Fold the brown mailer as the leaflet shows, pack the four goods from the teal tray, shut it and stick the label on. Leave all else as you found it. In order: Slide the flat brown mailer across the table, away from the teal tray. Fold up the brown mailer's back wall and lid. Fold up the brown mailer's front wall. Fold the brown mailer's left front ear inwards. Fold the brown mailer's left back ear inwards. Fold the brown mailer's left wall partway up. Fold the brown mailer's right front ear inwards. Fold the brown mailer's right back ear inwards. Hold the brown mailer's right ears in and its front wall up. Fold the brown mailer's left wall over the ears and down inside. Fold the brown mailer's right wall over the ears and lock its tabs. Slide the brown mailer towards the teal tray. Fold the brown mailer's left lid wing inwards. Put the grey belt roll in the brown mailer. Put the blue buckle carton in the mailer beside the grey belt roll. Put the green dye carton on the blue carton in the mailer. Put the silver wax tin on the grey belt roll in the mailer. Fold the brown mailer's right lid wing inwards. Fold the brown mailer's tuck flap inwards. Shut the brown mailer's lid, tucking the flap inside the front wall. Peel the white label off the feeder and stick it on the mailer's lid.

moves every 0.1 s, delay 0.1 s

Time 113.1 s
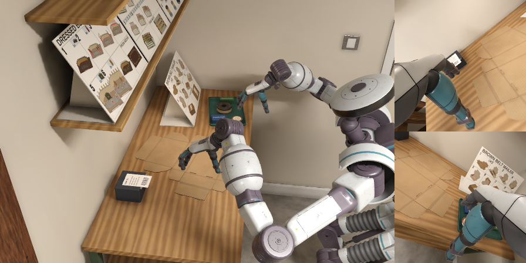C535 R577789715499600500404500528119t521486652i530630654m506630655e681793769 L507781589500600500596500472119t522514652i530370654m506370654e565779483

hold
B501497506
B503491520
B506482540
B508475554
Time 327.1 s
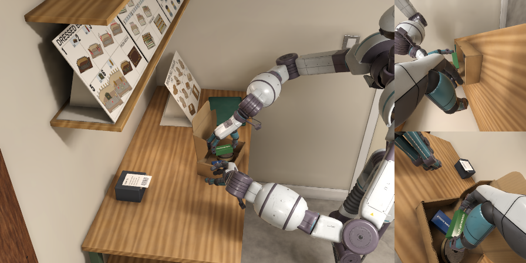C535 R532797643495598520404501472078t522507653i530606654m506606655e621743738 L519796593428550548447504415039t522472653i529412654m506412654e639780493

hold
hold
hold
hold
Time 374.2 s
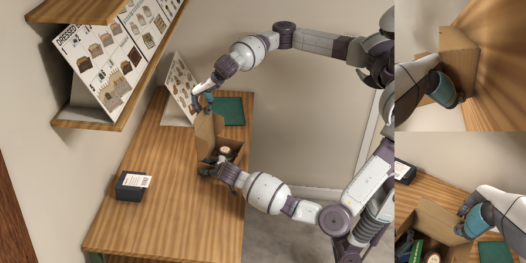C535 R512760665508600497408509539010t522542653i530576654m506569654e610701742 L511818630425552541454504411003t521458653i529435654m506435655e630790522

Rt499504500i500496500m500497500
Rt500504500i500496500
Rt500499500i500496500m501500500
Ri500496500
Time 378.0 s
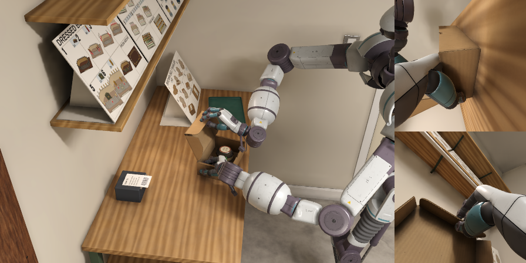C535 R512774665412529538473404511000t521548653i531566654m505566654e609729733 L511818630425552541454504411003t520458653i529435654m506435655e630790522

hold
R503499497499500496500
R508494496497500493500
R510490495496501492500
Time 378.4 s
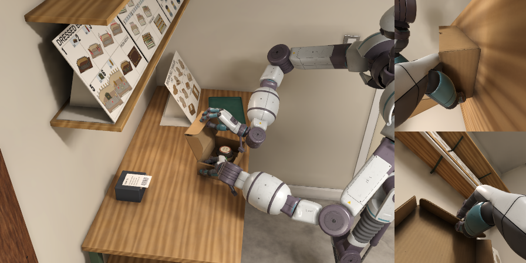C535 R512774665412530537472405512000t521548653i531566654m505566654e609729733 L511818630425552541454504411003t520458653i529435654m506435655e630790522

R510490496497501491500
R510490496496501489500
R510489496495500488500
R509488496495500487500
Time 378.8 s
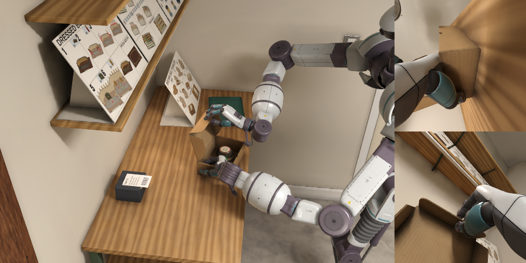C535 R518769663416542536462409516000t521548653i531566654m505566654e611725737 L511818630425552541454504411003t520458653i529435654m506434655e630790522

R509489497495501488500
R505493498497501492500
hold
R499501501500500499500
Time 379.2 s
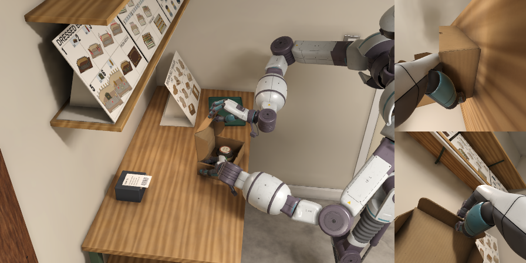C535 R522765661424556533449417522000t521548653i531566654m505566654e613722741 L511818630425552541454504411003t521458653i529435654m506434655e630790522

hold
hold
R500502500499500497500t501512496i499492497m501494497
R502502499497500494500t500501500i500499500m500499500e500495501
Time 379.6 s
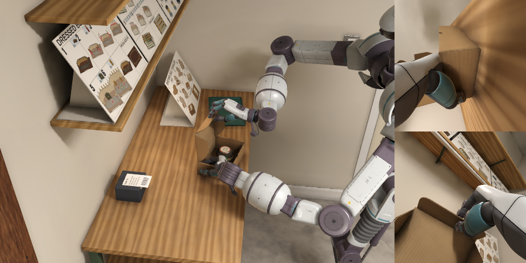C535 R522765661424556533448417522000t521548653i531566654m505566654e613722741 L511818630425552541454504411003t521458653i529435654m506434655e630790522

R503502498497500493500t500499500i500501500m500501500
R503502498497500493500
R503502498497500492500t500500499i500501499m500501499
R502501498497500492500t500499500
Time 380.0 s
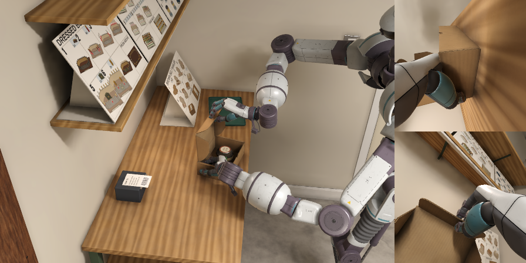C535 R524765660429564531442423525001t521546653i531567654m505568655e614720742 L511818630425552541454504411003t520458653i529435654m506434655e630790522

R502501498497500492500t500496500i500505500m500505500
R503500498496500492500t500491500i500511501m500512500
R503500498496500492500t500489500i499515501m501514500
R503500499496500492500t500488500i499513501m501513500e500493502
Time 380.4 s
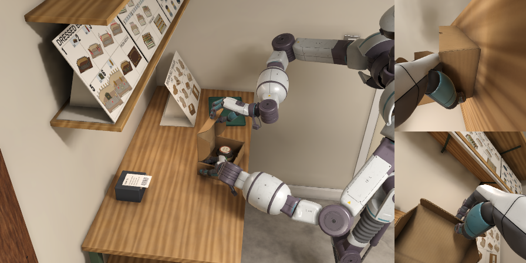C535 R525766659437572527433431528010t521542653i531573654m505573654e615719743 L511818630425552541454504411003t520458653i529435654m506434655e630790522

R503499499497500492500t500489500i499511500m500510500
R503499498497500493500t500489500i500510500m500510500
R503499498497500494500t500489500i500510500m500510500
R503500498498500494500t500488500i500511500m500510500
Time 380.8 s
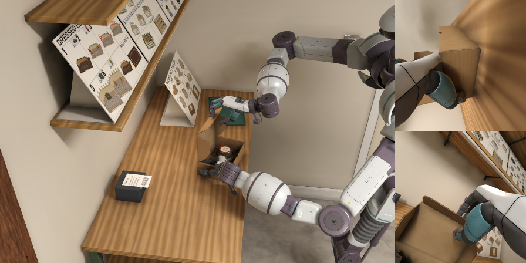C535 R527766659445580524427440531040t521528653i530589654m506588654e615716744 L511818630425552541454504411003t521458653i529435654m506434655e630790522

R503499498498500494500t500492500i500507500m500507500
R503499498498500495500
hold
hold
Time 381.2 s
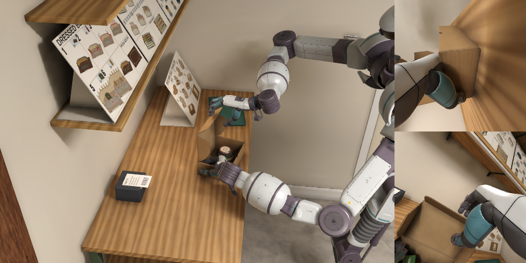C535 R529765658451584521422446533061t521517653i530599654m506598654e615715745 L511818630425552541454504411003t521458653i529435654m506434655e630790522

R499501500500500499500
hold
hold
R500509500502500504500
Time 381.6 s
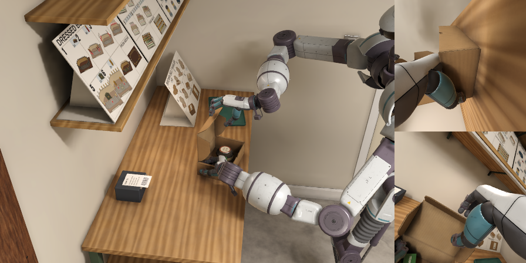C535 R530765658452585521422447533061t521517653i530599654m506599654e615715745 L511818630425552541454504411003t521458653i529435654m506434655e630790522

R501517499503500508500
R501523498505500511500e497516492
R500520498505500513500e496515491
R499521499505500512500e497515491
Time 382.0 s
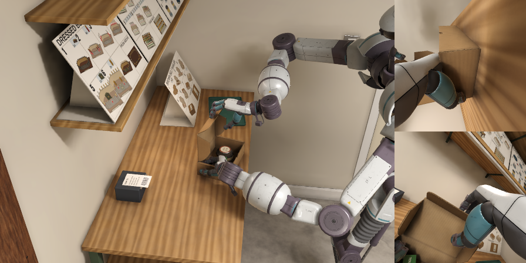C535 R530770658444579524427439531062t521517653i530599654m506599654e615719743 L511818630425552541454504411003t520458653i529435654m506434655e630790522

R497522501504500510500e498515492
R493520503503500507500
R491520503502500504500
R488519505i500497500
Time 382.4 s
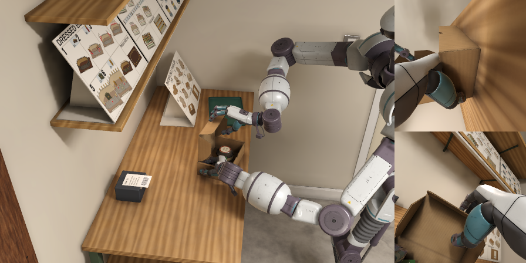C535 R528776658433569529437427527064t521517653i530602654m506602654e614724740 L511818630425552541454504411003t520458653i529435654m506434655e630790522

R487519506i500495500
R491516504i500492500m501491500
R495513502i500490500m501487500
R498510501i500488500m501483500
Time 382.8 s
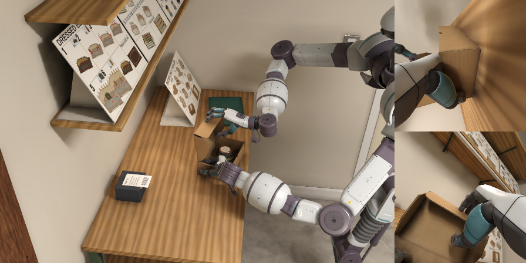C535 R524779659431566530440425526071t521516653i530606655m506610655e614727739 L511818630425552541454504411003t520458653i529435654m506434655e630790522

R498509501499499497500i500487500m501481499
Ri500486499m500479498
R498504501499500498500i500493499m500486497
Ri500499500m500491498
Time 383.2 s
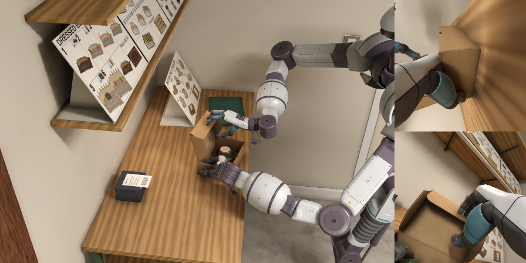C535 R524782660431566530439425526059t521516653i530594654m506597655e614728739 L511818630425552541454504411003t520458653i529435654m506434655e630790522

Ri500506500m500495499
R497502501i500507500m500499500
R492507503500500500500i500505500m500502500
R488512505501500501500m500504501e498502497
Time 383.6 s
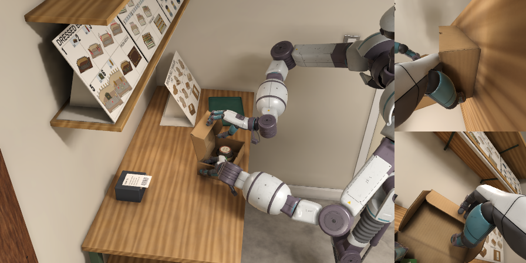C535 R524781660432567530439426526056t521517653i530597654m506590653e614728739 L511818630425552541454504411003t520458653i529435654m506434655e630790522

R487516506501500502500m500504501e497503496
R487516506501500502500m500503501
R487516506501500502500m500502501
R487516506501500503500m499501501
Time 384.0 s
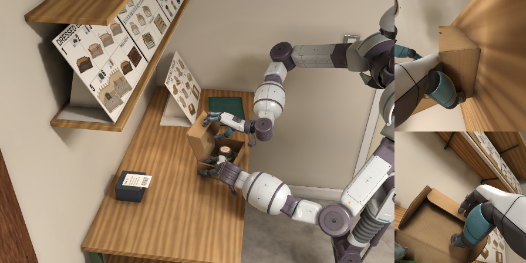C535 R520785662430564531441423525061t521517653i530599654m506597654e613729737 L511818630425552541454504411003t520458653i529435654m506434655e630790522

R487517506501500503500
R487517506501500503500m499499500
R487516506501500503500
R488515506501500502500e497505494
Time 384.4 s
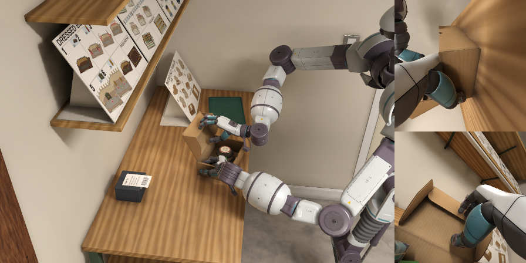C535 R515790664427560532445420524062t521517653i530599654m505600655e612732735 L511818630425552541454504411003t520458653i529435654m506434655e630790522

R492511504
R496506502500500500500
Rm501497499
hold
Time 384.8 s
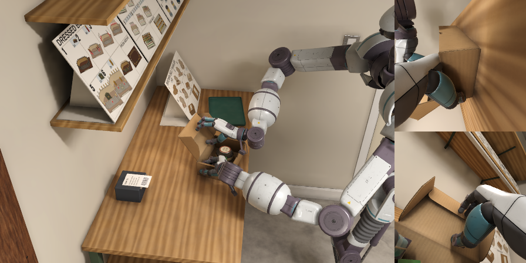C535 R512794665425557533447418523063t521517653i530599654m505601655e612734734 L511818630425552541454504411003t520458653i529435654m506434655e630790522

R499502500
R505496498499500497500
R512488495498500495500
R517481493497500494500e504487510
